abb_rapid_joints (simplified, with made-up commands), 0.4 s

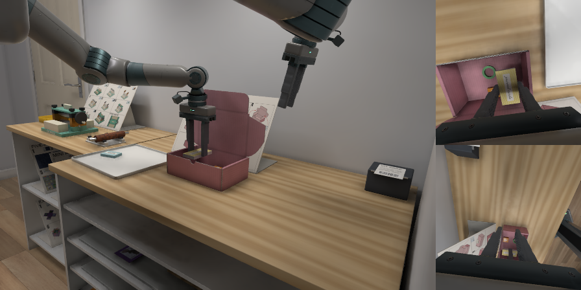R joints 69 29 -58 67 76 -96 -64, 740 -228 277, -2 21 -98, -99 -11 0, 37. L joints 53 14 -68 73 50 -88 58, 662 64 78, 5 1 -100, -10 99 0, 51. Torso joints 907. Base. Camera -37 -671 375, 71 65 -26, 68 -73 4
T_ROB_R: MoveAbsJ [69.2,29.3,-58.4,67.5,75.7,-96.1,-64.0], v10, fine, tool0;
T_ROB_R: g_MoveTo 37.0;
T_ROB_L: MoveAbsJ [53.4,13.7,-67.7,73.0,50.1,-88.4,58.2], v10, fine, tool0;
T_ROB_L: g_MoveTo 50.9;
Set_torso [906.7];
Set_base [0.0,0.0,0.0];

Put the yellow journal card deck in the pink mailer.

T_ROB_L: MoveAbsJ [50.4,11.8,-68.7,65.9,47.5,-81.5,55.1], v150, fine, tool0;
T_ROB_L: g_MoveTo 60.9;
